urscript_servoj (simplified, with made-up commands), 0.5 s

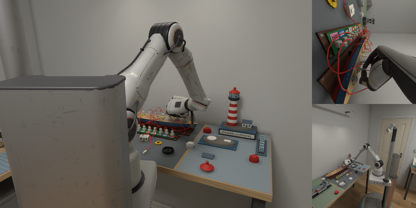R joints 31 43 99 -68 -66 0, 754 -174 82, 80 -9 -59, 20 97 12, 0, tips 23 53 154, 26 79 156, 9 64 89, -14 61 79, -31 60 72. Torso joints 554. Base. Camera -491 -192 534, 95 11 -29, 11 -99 -2
servoj([0.5423, 0.7462, 1.7311, -1.1843, -1.1580, -0.0021])
rq_move(255)
set_thumb([0.023, 0.053, 0.154])
set_index([0.026, 0.079, 0.156])
set_middle([0.009, 0.064, 0.089])
set_ring([-0.014, 0.061, 0.079])
set_little([-0.031, 0.060, 0.072])
set_torso([0.554])
set_base([0.000, 0.000, 0.0000])

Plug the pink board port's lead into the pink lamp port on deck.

servoj([0.5430, 0.7521, 1.7305, -1.1803, -1.1588, -0.0090])
set_thumb([0.028, 0.078, 0.140])
set_index([0.031, 0.055, 0.141])
set_base([0.000, 0.000, -0.0002])
